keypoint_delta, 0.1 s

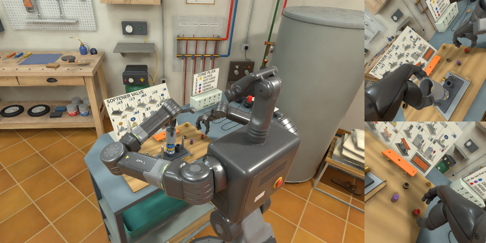R 152 828 1110, 0 100 0, -63 0 77, 45, tips 15 16 125, 24 76 126, 7 76 126, -10 41 66, -22 39 59. L -37 701 930, 0 100 0, 21 0 -98, 47, tips 15 -15 125, 24 -77 125, 6 -76 125, -10 -42 56, -22 -41 51. Base. Camera 908, 2 57 82, 100 -3 0

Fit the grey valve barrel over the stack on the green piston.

R500500500493500508506500492t500504499i500494499m500494499r500500500l501500499 L499521499497500515503500486t503467492i498517497m500517495r500500500l500500500 B500500500
